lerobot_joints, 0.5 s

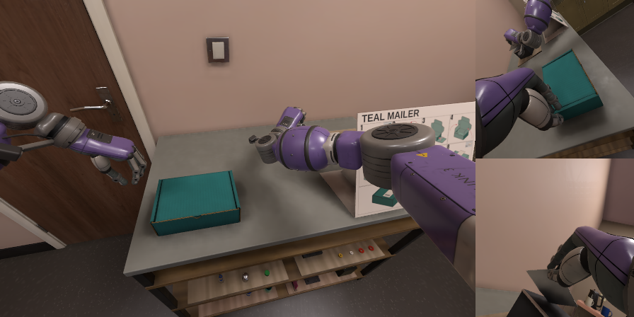R joints 106 34 -109 67 -9 -91 117, 711 -383 990, 54 -69 -47, 29 -37 88, 0, tips 15 42 123, 21 53 125, 4 54 124, -12 51 122. L joints 100 48 -64 87 106 -79 -50, 531 167 991, 0 1 -100, -9 100 1, 8, tips 15 -35 125, 21 -59 126, 4 -59 125, -13 -59 122. Torso joints 420. Base. Head -14 40. Camera 173 -21 1311, 74 -19 -64, -25 -97 0
{"right_j1.pos": 105.6, "right_j2.pos": 33.7, "right_j3.pos": -108.6, "right_j4.pos": 67.4, "right_j5.pos": -8.7, "right_j6.pos": -91.3, "right_j7.pos": 116.8, "right_grip.pos": 0, "right_thumb_x.pos": 15.2, "right_thumb_y.pos": 41.8, "right_thumb_z.pos": 123.1, "right_index_x.pos": 20.6, "right_index_y.pos": 53.5, "right_index_z.pos": 125.2, "right_middle_x.pos": 3.8, "right_middle_y.pos": 53.6, "right_middle_z.pos": 123.9, "right_ring_x.pos": -12.3, "right_ring_y.pos": 50.9, "right_ring_z.pos": 121.6, "left_j1.pos": 100.5, "left_j2.pos": 48.3, "left_j3.pos": -64.2, "left_j4.pos": 87.0, "left_j5.pos": 105.7, "left_j6.pos": -78.7, "left_j7.pos": -49.6, "left_grip.pos": 9, "left_thumb_x.pos": 15.2, "left_thumb_y.pos": -35.4, "left_thumb_z.pos": 124.6, "left_index_x.pos": 21.0, "left_index_y.pos": -58.6, "left_index_z.pos": 125.5, "left_middle_x.pos": 4.2, "left_middle_y.pos": -58.9, "left_middle_z.pos": 125.3, "left_ring_x.pos": -12.7, "left_ring_y.pos": -59.1, "left_ring_z.pos": 122.0, "t1.pos": 419.9, "forward.pos": 0.0, "left.pos": 0.0, "turn_left.pos": 0.0, "pan.pos": -14.3, "tilt.pos": 40.0}

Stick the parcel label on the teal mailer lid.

{"right_j1.pos": 109.9, "right_j2.pos": 36.3, "right_j3.pos": -107.7, "right_j4.pos": 73.5, "right_j5.pos": -7.5, "right_j6.pos": -93.4, "right_j7.pos": 112.3, "right_grip.pos": 0, "right_thumb_x.pos": 16.3, "right_thumb_y.pos": 49.8, "right_thumb_z.pos": 120.4, "right_index_x.pos": 20.2, "right_index_y.pos": 47.2, "right_index_z.pos": 122.9, "right_middle_x.pos": 3.9, "right_middle_y.pos": 53.4, "right_middle_z.pos": 123.4, "right_ring_x.pos": -12.1, "right_ring_y.pos": 49.2, "right_ring_z.pos": 120.9, "left_j1.pos": 100.4, "left_j2.pos": 48.3, "left_j3.pos": -64.2, "left_j4.pos": 86.9, "left_j5.pos": 105.7, "left_j6.pos": -78.6, "left_j7.pos": -49.7, "left_grip.pos": 9, "left_thumb_x.pos": 15.1, "left_thumb_y.pos": -35.5, "left_thumb_z.pos": 124.7, "left_index_x.pos": 20.9, "left_index_y.pos": -58.6, "left_index_z.pos": 125.9, "left_middle_x.pos": 4.2, "left_middle_y.pos": -59.4, "left_middle_z.pos": 125.4, "left_ring_x.pos": -12.7, "left_ring_y.pos": -59.0, "left_ring_z.pos": 122.1, "t1.pos": 420.8, "forward.pos": -0.1, "left.pos": 0.1, "turn_left.pos": 0.0, "pan.pos": -14.3, "tilt.pos": 40.0}
